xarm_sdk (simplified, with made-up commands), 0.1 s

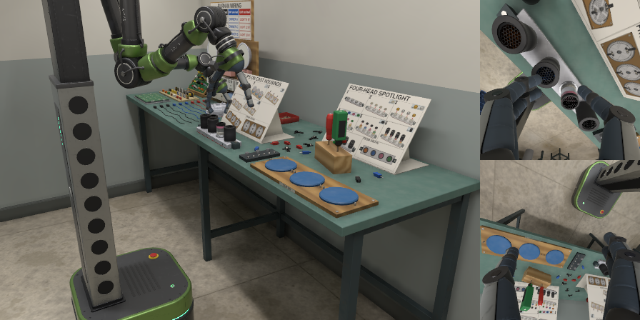R 279 -479 1128, 4 14 -99, -46 88 10, 126, tips 0 -75 146, 12 74 147, -12 74 147. L 538 153 932, -1 1 -100, 74 -67 -2, 55, tips 0 36 145, 12 -36 147, -12 -35 146. Base. Camera -295 -1602 1380, 45 83 -34, 88 -48 -2
right.set_servo_cartesian([279.3, -479.0, 1128.2, 174.1, 5.7, -153.3])
right.set_gripper_position(850)
right.move_thumb(0.0, -74.9, 145.6)
right.move_index(11.5, 73.7, 146.7)
right.move_middle(-11.5, 73.7, 146.7)
left.set_servo_cartesian([537.5, 153.3, 932.1, -179.0, 0.2, 47.7])
left.set_gripper_position(370)
left.move_thumb(0.0, 36.4, 145.0)
left.move_index(11.5, -35.7, 146.6)
left.move_middle(-11.5, -35.5, 146.3)
base.move(0.0, 0.0, 0.0)

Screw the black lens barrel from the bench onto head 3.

right.set_servo_cartesian([279.4, -478.5, 1128.4, 174.2, 5.6, -153.3])
right.move_thumb(0.0, -74.8, 145.6)
right.move_index(11.5, 73.6, 146.8)
right.move_middle(-11.5, 73.6, 146.8)
left.set_servo_cartesian([558.2, 226.0, 922.4, -179.0, 0.2, 57.2])
left.move_thumb(0.0, 36.6, 145.0)
left.move_index(11.5, -36.1, 146.6)
left.move_middle(-11.5, -35.8, 146.4)
